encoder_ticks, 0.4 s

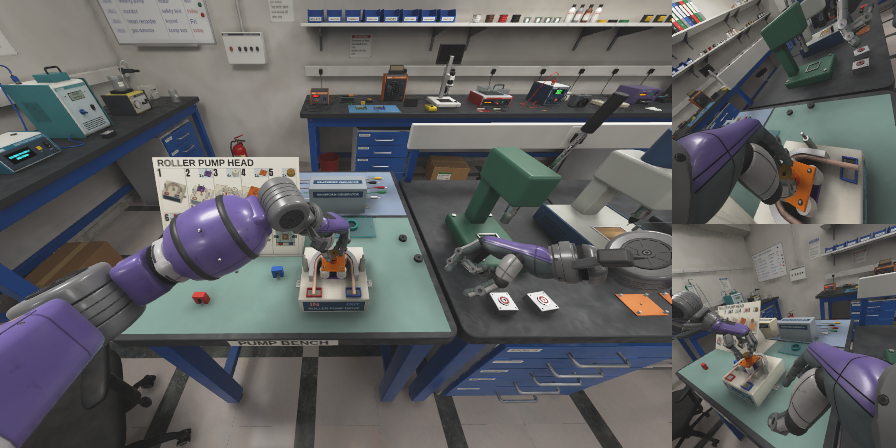R joints 4 81 -1 115 122 -40 0, 387 -237 184, -19 68 -71, 96 27 0, 26, tips 15 18 124, 15 75 125, 6 44 74, -10 40 66. L joints 73 30 -62 104 50 -70 20, 497 5 132, 0 1 -100, -72 69 1, 17, tips 15 -30 124, 24 -61 125, 6 -63 125, -10 -40 63. Torso joints 495. Base. Head 0 41. Camera 134 0 546, 75 0 -66, 0 -100 0
2094,2969,2040,3352,3433,1590,2051,26,15,18,124,15,75,125,6,44,74,-10,40,66,2879,2390,1337,3231,2619,1253,2276,17,15,-30,124,24,-61,125,6,-63,125,-10,-40,63,495,0,0,2048,2049,2518

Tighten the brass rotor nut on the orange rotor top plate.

2094,2969,2040,3352,3433,1590,2051,26,15,18,124,15,74,125,6,44,74,-10,40,66,2952,2334,1338,2970,3062,1206,1505,2,16,-45,120,22,-51,122,6,-57,123,-10,-41,58,495,0,0,2048,2048,2518
